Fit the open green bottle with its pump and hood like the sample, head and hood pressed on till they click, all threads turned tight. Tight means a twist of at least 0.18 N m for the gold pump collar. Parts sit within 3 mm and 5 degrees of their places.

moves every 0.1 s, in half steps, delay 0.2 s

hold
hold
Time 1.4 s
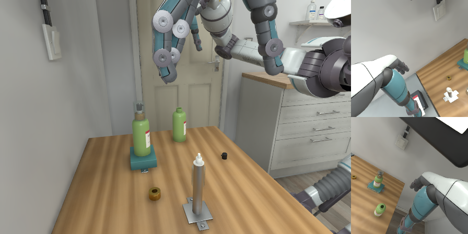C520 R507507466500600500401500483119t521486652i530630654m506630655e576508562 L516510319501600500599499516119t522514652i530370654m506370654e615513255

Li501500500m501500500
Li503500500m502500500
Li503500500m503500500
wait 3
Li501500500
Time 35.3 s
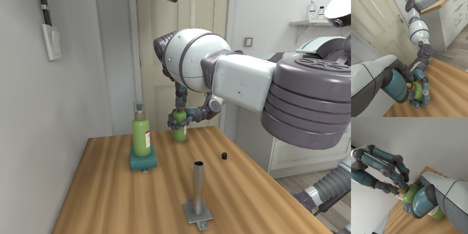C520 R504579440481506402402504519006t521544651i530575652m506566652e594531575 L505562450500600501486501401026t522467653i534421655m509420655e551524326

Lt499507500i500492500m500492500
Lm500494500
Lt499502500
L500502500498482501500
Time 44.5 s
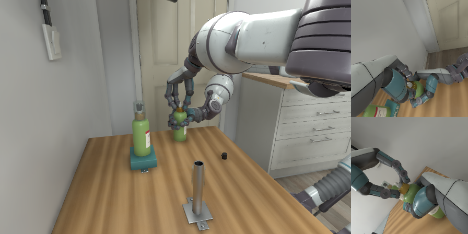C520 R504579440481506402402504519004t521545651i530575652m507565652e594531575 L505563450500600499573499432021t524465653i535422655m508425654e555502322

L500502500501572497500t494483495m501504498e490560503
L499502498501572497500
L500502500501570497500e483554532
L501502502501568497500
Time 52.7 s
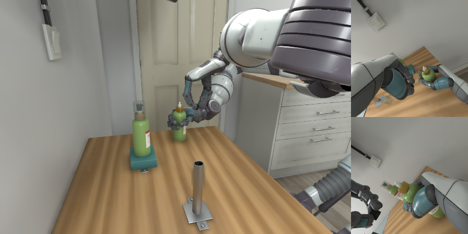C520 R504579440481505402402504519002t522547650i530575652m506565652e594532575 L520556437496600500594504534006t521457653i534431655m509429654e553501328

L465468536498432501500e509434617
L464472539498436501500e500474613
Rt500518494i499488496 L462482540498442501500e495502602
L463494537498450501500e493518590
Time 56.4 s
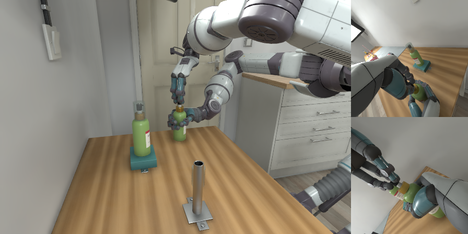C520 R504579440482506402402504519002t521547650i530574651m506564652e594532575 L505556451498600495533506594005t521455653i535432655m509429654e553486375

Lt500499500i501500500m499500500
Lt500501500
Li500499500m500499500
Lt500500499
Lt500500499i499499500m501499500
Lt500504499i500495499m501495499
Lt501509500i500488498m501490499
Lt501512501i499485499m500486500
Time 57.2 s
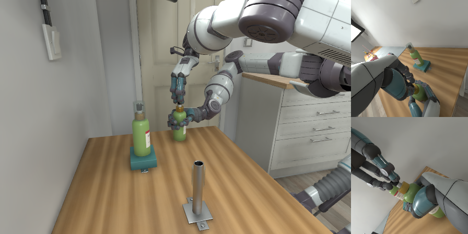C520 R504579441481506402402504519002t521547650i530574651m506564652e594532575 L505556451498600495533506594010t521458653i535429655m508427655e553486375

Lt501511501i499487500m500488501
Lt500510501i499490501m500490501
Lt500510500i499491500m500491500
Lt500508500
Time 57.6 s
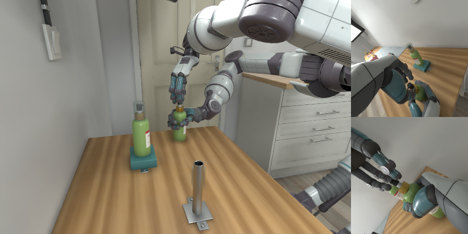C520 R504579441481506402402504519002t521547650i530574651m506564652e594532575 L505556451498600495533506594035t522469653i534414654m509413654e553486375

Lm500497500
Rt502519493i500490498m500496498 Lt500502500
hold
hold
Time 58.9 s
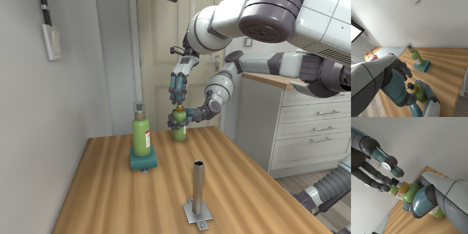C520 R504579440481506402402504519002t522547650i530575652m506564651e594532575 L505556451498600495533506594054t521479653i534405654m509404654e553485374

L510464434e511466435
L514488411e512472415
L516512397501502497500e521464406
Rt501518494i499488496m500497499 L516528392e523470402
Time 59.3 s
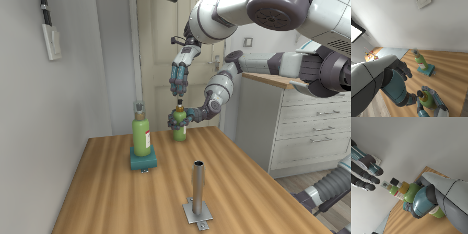C520 R504579441481505402402504519002t522547650i530575652m506564651e594531575 L507545443498600496533505594054t521479653i533405654m509404654e555479366

L517536394e518492400
L516546397502500499500e513512400
L515552400e516516401
L516556401501502497500
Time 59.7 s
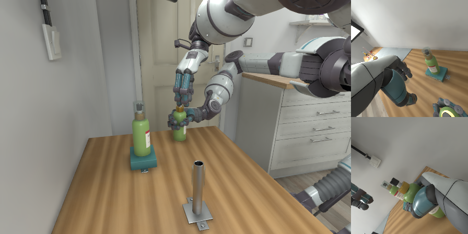C520 R504579441481506402402504519002t522547650i530574652m506564652e594532575 L510550420498600496534504594054t521479653i534405654m509404654e559474344

L515556404
L515562404
L516564410e521528424
L513562417502500499500e525522431
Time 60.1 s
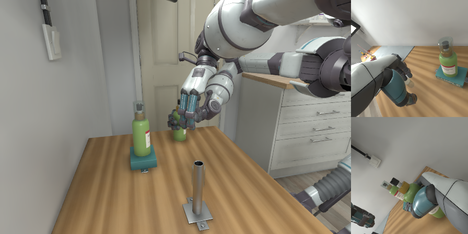C520 R504579440481506402402504519002t522547650i529574651m506564652e594532575 L514562399499600498535503594054t521479653i533405654m509404654e563479323

L510554434e520522444
L507544453e512524462
L505528475
L500512491
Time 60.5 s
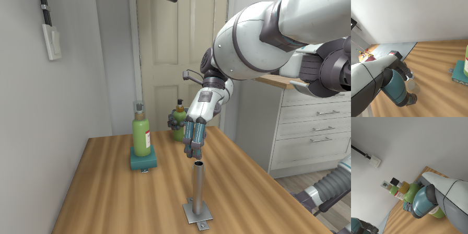C520 R504579440481506402402504519002t522547650i529574651m506564652e594531575 L517575381499600499535501594054t521479653i533405654m509404654e567485308

hold
hold
hold
L500500500
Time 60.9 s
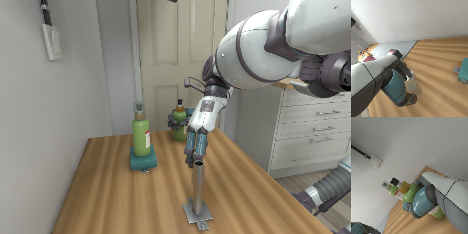C520 R504579441481506402402504519002t522547650i529574651m506564652e594532575 L517579378499600499535501594054t521479653i533405654m509404654e568487305

hold
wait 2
L497516495t500496500i500503500m500504500
L495532491t500494500i500504500m500505500
L495538491i500504500m500505500
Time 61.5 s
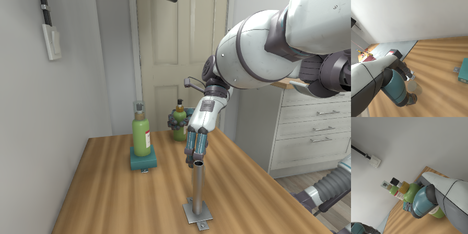C520 R504579440481506402402504519002t522547650i529574651m506564652e594532575 L517579378499600499535502594054t521479653i533405654m509405654e568487305

L499536494t500496500i500504500m500505500
L498532496t500496500i500504500m500505500
L499526498t500496500i500504500m500505500
L500516500t500496500i500503500m500505500e497500506
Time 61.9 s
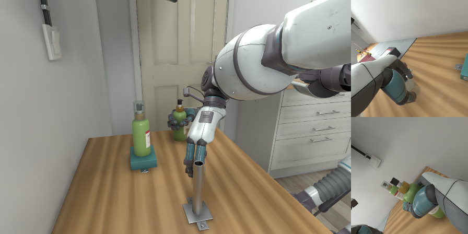C520 R504579440481506402402504519002t522547650i529574651m506564652e594532575 L517587376500600499535501594042t522473653i533411654m509411654e567491304

Lt500496500i500504500m500505500e498496505
Lt500496500m500505500
Lt500501500i500504501m500500499
Li500504500m500499499
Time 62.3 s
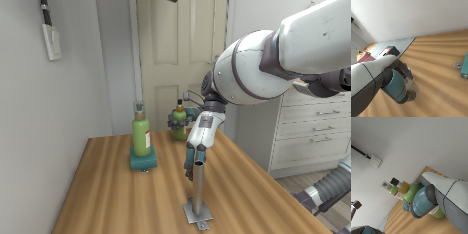C520 R504579441481506402402504519002t522547650i529574651m506564652e594531575 L517589376499600499535502594033t522470654i533415654m509416655e566493305

Li500505500
Lt500491498i500501499m500504499
Lt501485497i499503499m500507499
Lt501489498i499501499m500505499
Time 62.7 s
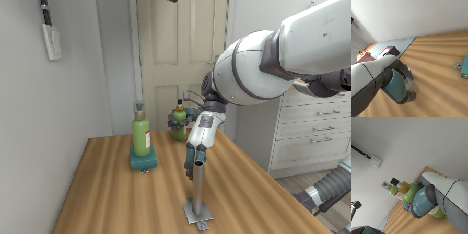C520 R504579440481506402402504519002t522547650i529574651m506564652e594531575 L517589376499600499535502594034t521472654i534419655m509416654e566493305

Lt501490498i499504499m500505499
L498498501t501487498i499506499m500506498
L498482510
L497460524t501487497m499507497
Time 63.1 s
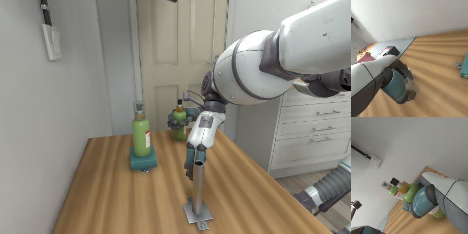C520 R504579441481506402402504519002t522547650i529574651m506564652e594531575 L517589376499600499535502594031t522468653i533417654m509417654e566493305

Rt500518493m500496498 L494442548t501487497i500506498m499507498
L490430571t501486497e483464558
L489426587i499507498m500507498e482454573
L489426591
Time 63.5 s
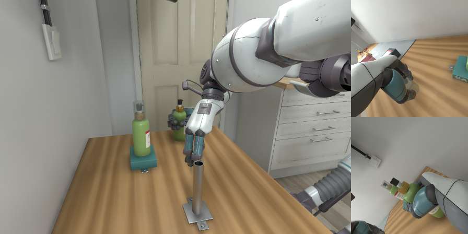C520 R504579440481506402402504519001t521547650i529574651m506564651e594531575 L516580383499600499535501594030t522468653i534418655m509417654e565490308

L488426594t501485496m500508497
L488428594t501483496i499508498m500509497
L488430597e486470589
L488432597e491466591
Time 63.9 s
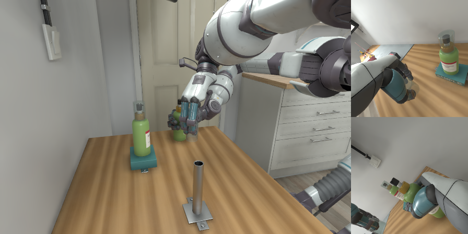C520 R504579440481506402402504519001t521547650i529574651m506564651e594531575 L514563403499600498535502594030t522468653i533418654m509418654e561481324

L488434599e494470591
L488438601e495478593
L486442602
L487450604e485516592
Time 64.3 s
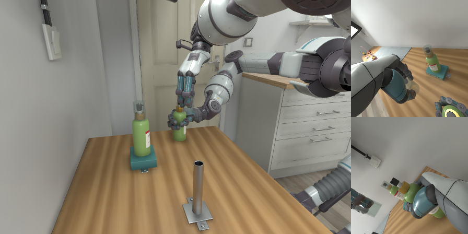C520 R504579440481505402402504519001t521547650i529574651m506564651e594531575 L511549424500600498535502594030t522468653i534418654m509418654e559474344

L488466594
L490488580
L492510554
L495526530
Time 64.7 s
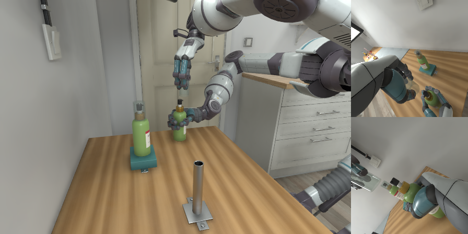C520 R504579440481505402402504519001t521547650i529574651m506564651e594532575 L509539446500600498535502594030t522468653i534418654m509418654e557476364

L496520509
L498508501
hold
hold
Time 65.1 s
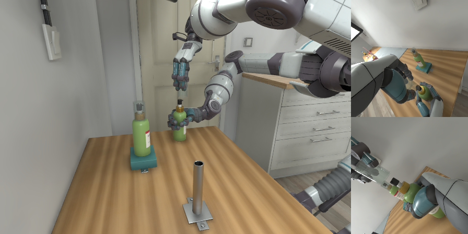C520 R504579440481506402402504519001t521547650i529574651m506564651e594532575 L508542452500600498535502594030t522468653i534418654m509418654e556478372

hold
L488508495t501480495i499510498m499511496
L479516491t502474492i498513497m499514495
L483528493t502473491i498513496e496510500
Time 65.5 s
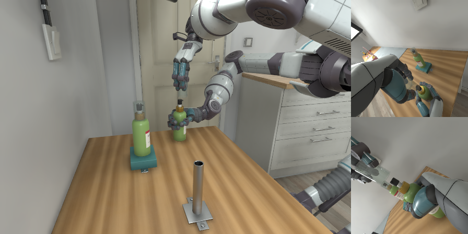C520 R504579440481506402402504519001t521547650i529574651m506564651e594532575 L508543452499600499535502594030t522468653i534418654m509418654e556478372

L493538499t502471491i498514496m500515494e495512503
L499542503
L500542500
L499540498
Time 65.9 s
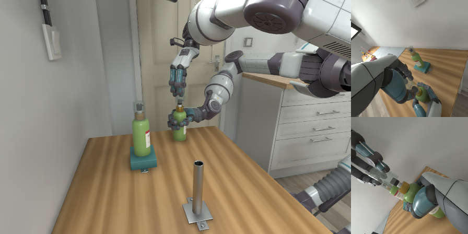C520 R504579440481506402402504519001t521547650i529574651m506564651e594532575 L505549451499600499535502594029t522467653i533418654m509418654e555481372

L499536498
L500532500
L498530501e489530497
L498528501e487536500
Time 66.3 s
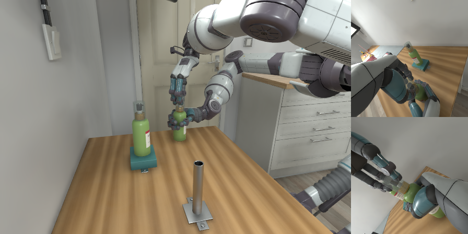C520 R504579440481506402402504519001t521547650i529574651m506564651e594532575 L505557450499600499535502594029t522467653i534418654m509418654e553485371

L497536499m499514495e486540496
L499534498
hold
L497524499
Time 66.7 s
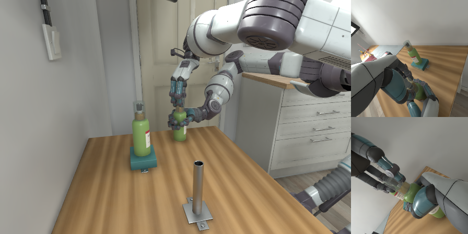C520 R504579440482505402402504519001t521547649i529574651m506564651e594532575 L505559451498600499535502594028t522468653i534419654m509419653e551490371

L497514499
L497504499
L499498498
L499496498
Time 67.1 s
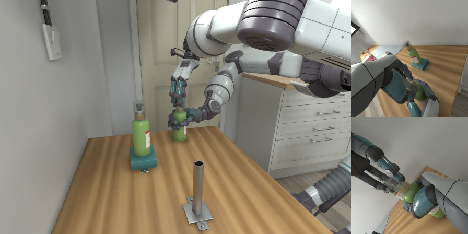C520 R504579440482505402402505519001t521547649i529574651m506564651e594532575 L505559451499600499535502594029t522468653i534419654m509419653e551491371

hold
hold
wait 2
R498500501t500509497i500495499m500498499 L500500500t501485497i499507499m500507498
R498498501t500499500i500499500m500499500 Lt500501500i500501500m500501500
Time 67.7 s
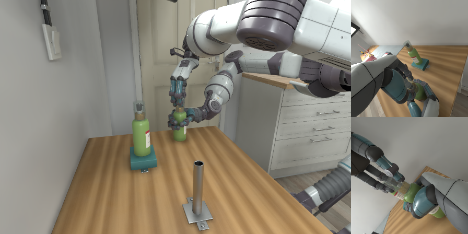C520 R504579440481506402402504519001t521547650i529574651m506564651e594532575 L505558450499600499535502594029t522468653i534419654m509419654e551491370

Ri500501500m500501500 Li500499500m500499500
R500498500
Rt500502500i500501500m500502500 L500502500t500499500i500499500m500499500
Rt500501500 Lt500500499i500499500m500499500
Rt500497500i500504500m500506500 Lt500504500i500495500m500495500
Rt501488502i500513502m500515502 L500498500t500508500i500490500m500490500
Rt501480502i500521502m500520502 L500476500t500510500i500488500m500488500
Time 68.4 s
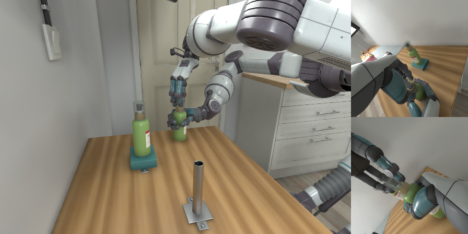C520 R504579440481505402402504519008t520543650i529577652m506566651e594532575 L505558451499600499535502594034t522470653i534417655m509417654e551491370

Rt501481502i500525501m500521502 L504452498t500509500i500490500m500490500
Rt500485501i500516501m500517501 L522444486e516454483
Rt500489501i500510501m500514501 L544448472e522440468
Rt500489501i500507501m500512501 L567444456e528432449
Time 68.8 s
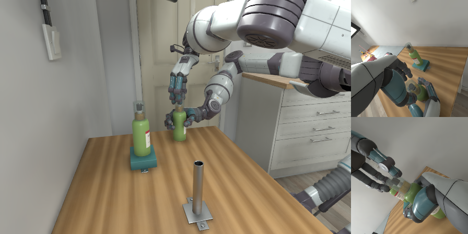C520 R504579440481505402402504519046t521526652i529598654m506587654e594531575 L505553450499600499535502594056t522480653i534404655m509404654e552488370

R501500502t500489500i500508500m500512500 L584440445e537422438
R503498510t500490500i500508500m500510500 L590438439e553402438
R504498520t500494500i500504500 L589444442e551416442
R507496530t500497500i500501500 L573456455e535450450
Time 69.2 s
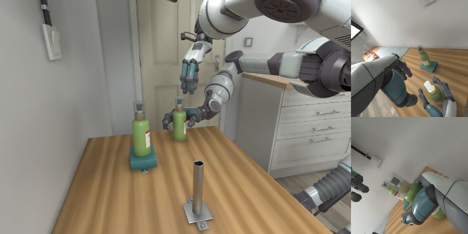C520 R504579441481505402402504519075t521512654i529611655m506604655e595532575 L518541442498600499535502594060t522482653i534402655m509402654e558474360

R505498536i500498500 L550472467498500496500
R505496545i500497500 L523488483
R507492553i500497500
R512486561i500497500
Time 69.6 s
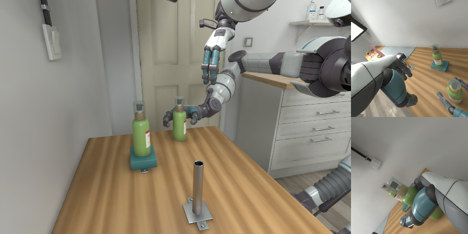C520 R505578445481505402402504519086t521506653i530615655m506610655e601531578 L533532432498600499535502594060t522482653i534402655m509402654e566461349

R513480572
R515472580 L502500499
R516466582
R513470568
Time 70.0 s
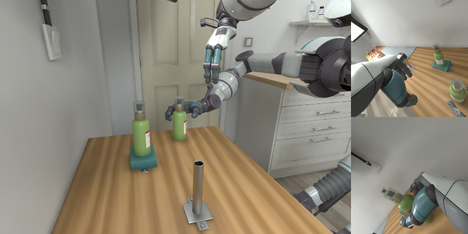C520 R507576457481505402402504519085t521506653i529611655m506610655e615532583 L535531431499600498535502594060t522482653i534402655m509402654e566461348

R507478548
R503488523e528506501
hold
hold
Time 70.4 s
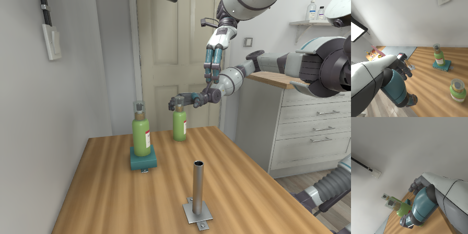C520 R510569474481505402402504519084t521506653i529611655m506610655e632531586 L535531431499600498535502594060t522482653i534402655m509402654e566461348

hold
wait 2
L501500502
hold
hold
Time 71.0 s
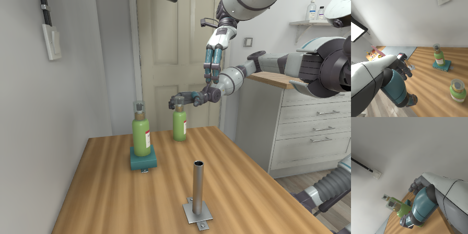C520 R511568475482505402402504519084t521506653i529611655m506610655e633532587 L535531431499600498535502594060t522482653i534402655m509402654e566461348

hold
hold
hold
hold
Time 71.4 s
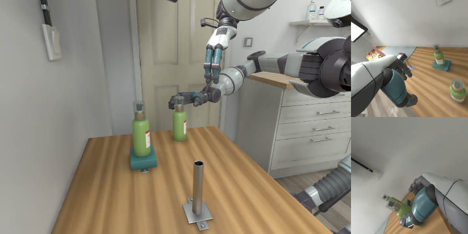C520 R511568475482505402402504519084t521506653i529611655m506610655e633532587 L535531431499600498535502594060t522482653i534402655m509402654e566461348

hold
hold
hold
hold
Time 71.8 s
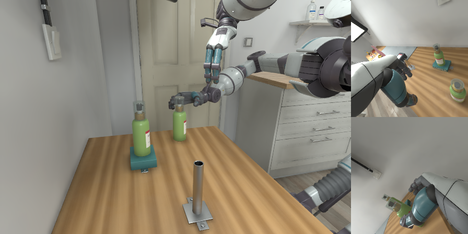C520 R511568475482505402402504519084t521506653i529611655m506610655e633532587 L535531431499600498535502594060t522482653i534402655m509402654e566461348

done
